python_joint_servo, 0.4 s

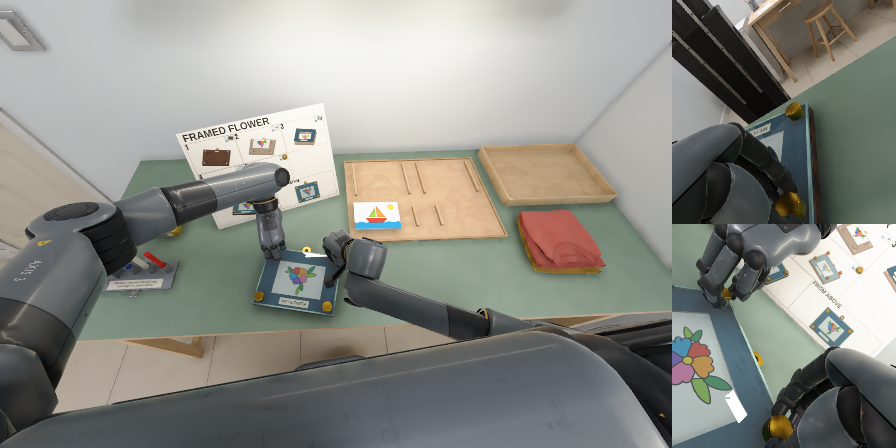R joints 3 35 -56 114 -6 -58 49, 427 -58 804, 1 0 -100, 94 34 1, 14, tips 17 32 123, 25 64 124, 6 61 123, -14 43 56. L joints 61 31 -81 70 104 -89 -127, 484 118 804, 0 1 -100, 99 12 0, 14, tips 16 -30 123, 25 -63 125, 6 -59 123, -14 -43 56. Torso joints 728. Base. Head -9 57. Camera 120 -11 1469, 54 -8 -84, -16 -99 0
right.servo_j([0.056, 0.615, -0.972, 1.992, -0.100, -1.021, 0.848])
right.gripper.move(0.014)
right.move_thumb(0.017, 0.032, 0.123)
right.move_index(0.025, 0.064, 0.124)
right.move_middle(0.006, 0.061, 0.123)
right.move_ring(-0.014, 0.043, 0.056)
left.servo_j([1.062, 0.545, -1.410, 1.213, 1.819, -1.560, -2.210])
left.gripper.move(0.014)
left.move_thumb(0.016, -0.030, 0.123)
left.move_index(0.025, -0.063, 0.125)
left.move_middle(0.006, -0.059, 0.123)
left.move_ring(-0.014, -0.043, 0.056)
torso.move(0.728)
base.move(0.000, 0.000, 0.000)
head.move(-0.156, 0.996)

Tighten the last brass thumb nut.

right.servo_j([0.104, 0.678, -0.995, 2.012, 0.009, -0.960, 0.737])
right.gripper.move(0.017)
right.move_thumb(0.017, 0.031, 0.123)
right.move_index(0.025, 0.065, 0.124)
right.move_middle(0.006, 0.062, 0.123)
right.move_ring(-0.013, 0.042, 0.057)
left.servo_j([1.047, 0.586, -1.387, 1.249, 1.848, -1.504, -2.104])
left.gripper.move(0.017)
left.move_thumb(0.016, -0.029, 0.123)
left.move_index(0.025, -0.064, 0.125)
left.move_middle(0.006, -0.061, 0.123)
left.move_ring(-0.013, -0.042, 0.057)
